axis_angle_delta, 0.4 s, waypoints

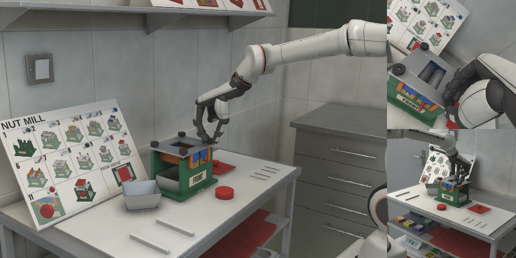R 625 42 171, 4 2 -100, 98 20 4, 12, tips 15 51 175, 34 80 177, 8 89 178, -14 60 79, -31 59 72. Base. Camera -190 907 530, 69 -67 -27, -69 -72 2

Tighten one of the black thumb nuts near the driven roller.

position: 0.2 -0.3 0.1; rotation: -0.09 -0.03 -1.00 6.0; gripper: 0.0; thumb: 1.2 3.5 -1.4; index: -0.4 -1.5 -0.6; middle: 0.0 -2.2 -0.9; ring: 0.0 0.0 0.0; little: 0.1 0.0 0.0
base: 0.0 0.0 0.0
